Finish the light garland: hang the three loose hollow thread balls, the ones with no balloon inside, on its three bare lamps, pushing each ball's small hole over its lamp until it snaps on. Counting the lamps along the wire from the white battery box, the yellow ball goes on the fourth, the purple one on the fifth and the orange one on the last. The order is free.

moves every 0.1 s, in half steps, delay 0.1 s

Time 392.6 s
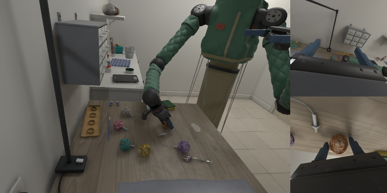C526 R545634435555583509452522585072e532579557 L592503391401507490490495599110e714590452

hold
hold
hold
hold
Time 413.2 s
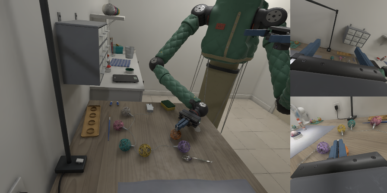C526 R552620415428515433432500573005e530578557 L592503391401507490490495599110e714590452

R500478503
R500476503
R500482503
hold
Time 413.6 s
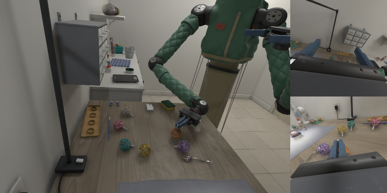C526 R552617415428516433432500573005e528577557 L592503391401507490490495599110e714589452

hold
hold
hold
hold
R498496503505502491500
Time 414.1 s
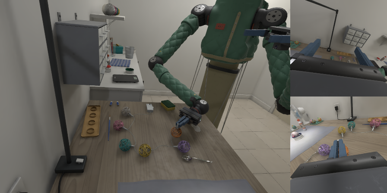C526 R552616415428516433432500573005e528577557 L592503391401507490490495599110e714589452

R493496502509504479500
R490496503514506470500
R491496505516508467500
R492498504516508467500
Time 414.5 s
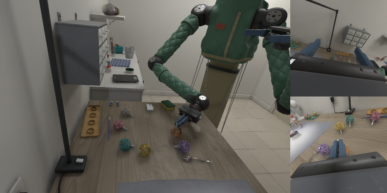C526 R550616415430536438435506576005e528577558 L592503391401507490490495599110e714589452

R492500504515508466500
R492500504515506466500
R491502505516506467500
R491502505516508467500
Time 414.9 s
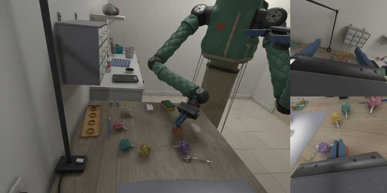C526 R549617415439559447442512580005e527577558 L592503391401507490490495599110e714589452

R492502507516508467500
R495504506515506466500
R495504506515506466500
R494506508516508467500
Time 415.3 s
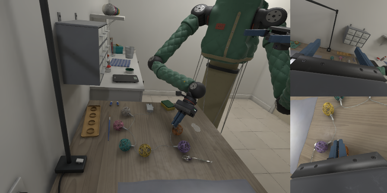C526 R547619416455579458450516585005e528577558 L592503391401507490490495599110e714589452

R494508508516508467500
R495510509516508467500
R497508510516506467500
R498508512515506466500
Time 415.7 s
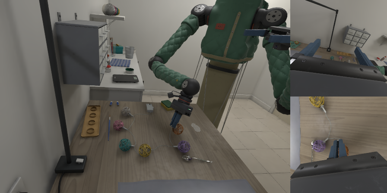C526 R546621417474592471459517590005e529577556 L592503391401507490490495599110e714589452

R498510512515508466500
R500512513516508467500
R500512513516506467500
R503512512516506467500
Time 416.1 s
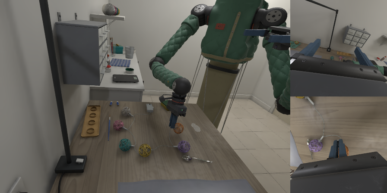C526 R546624419498599483468515594005e531578554 L592503391401507490490495599110e714589452

R504512514515508468500
R504512514515508466500
R503512515515506466500
R506512515515506468500
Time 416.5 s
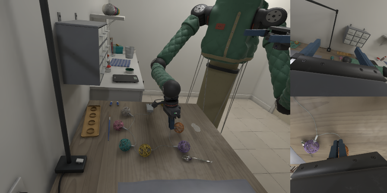C526 R547627422522597494477511597005e534579552 L592503391401507490490495599110e714589452

R508512516516508467500 Le486502502
R508510516516508467500
R507510513514506470500
R506510512510504477500
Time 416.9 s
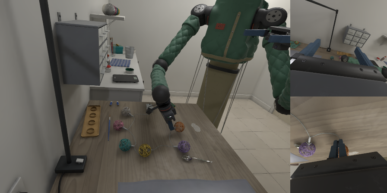C526 R549631425545589503484505599005e538580549 L592503391401507490490495599110e713590453

R504508508508504483500
R502508507506502489500
R502508504503502492500
R502510504503502492500
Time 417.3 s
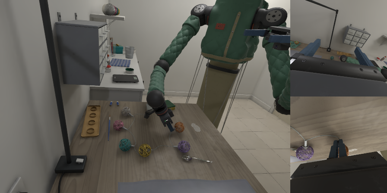C526 R549633425553584506486501599005e540580548 L592503391401507490490495599110e713590453

R502508504503502492519
R500504503502502494500
hold
hold
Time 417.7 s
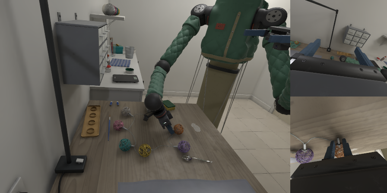C526 R550635426557582507487500599024e541580547 L592503391401507490490495599110e713590453

hold
hold
hold
R493466502
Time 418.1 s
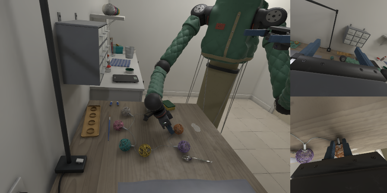C526 R550635426557582507487500599024e541580547 L592503391401507490490495599110e713590453

R488434503499500502505
R488414508495502503500
R496414518491504508517
R509426527485508516500
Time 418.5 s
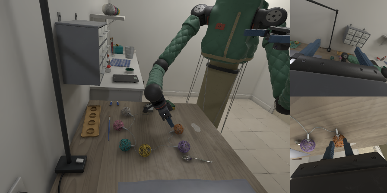C526 R548619427554584503489503599041e536579551 L592503391401507491490495599110e713590453

R517438536480512522511
R520446542479514524500
R519448541480512522511
R520450539478512521500
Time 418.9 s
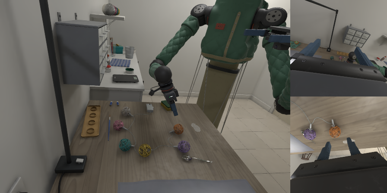C526 R551607435538591485496517598063e532585567 L592503391401507490490495599110e713590453

R520450539478512521507
R518456535481510521500
R513466528485508516500
R505480517
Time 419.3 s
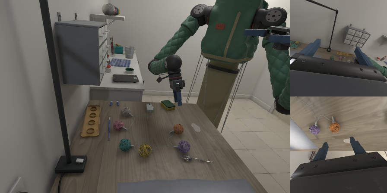C526 R555598442522593470500531595070e529587578 L592503391401507490490495599110e713590453

R502492507499502502500
hold
hold
R500496503
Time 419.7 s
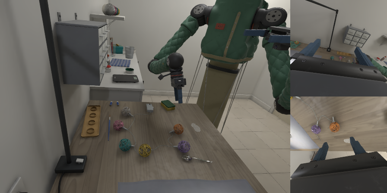C526 R555598442521593469501531595070e529587578 L592503391401507490490495599110e713590453

hold
hold
hold
hold
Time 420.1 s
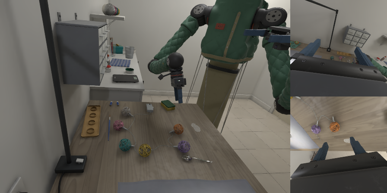C526 R555597442521593469501531595070e529587578 L592503391401507490490495599110e713590453

hold
hold
hold
hold
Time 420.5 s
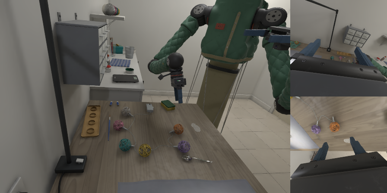C526 R555597442521593469501531595070e529587578 L592503391401507490490495599110e713590453

hold
hold
hold
hold
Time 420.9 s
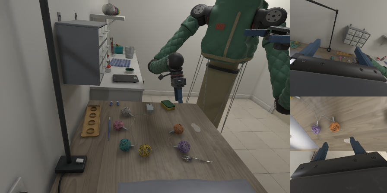C526 R555597442521593469501531595070e529587578 L592503391401507490490495599110e713590453

done
